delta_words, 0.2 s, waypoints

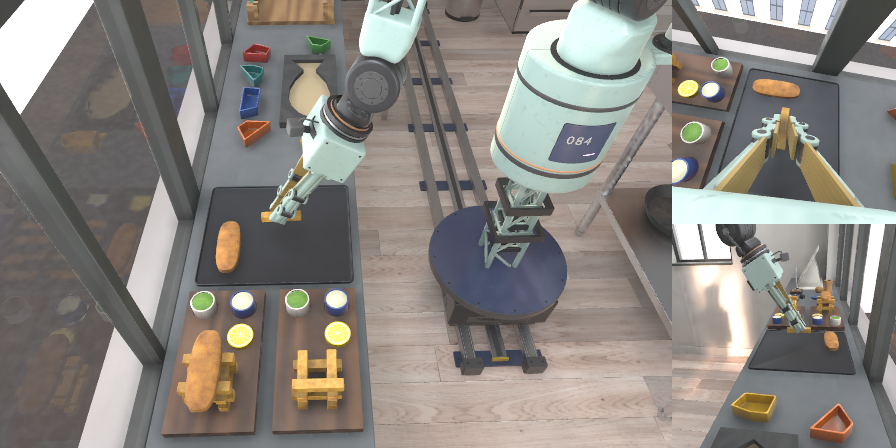R -105 705 632, -50 86 -3, -6 0 100, 15. Camera 793, 0 76 64, 100 -1 0

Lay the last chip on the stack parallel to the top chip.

R right 12 up 11 near 49 tipaway 0 close 1
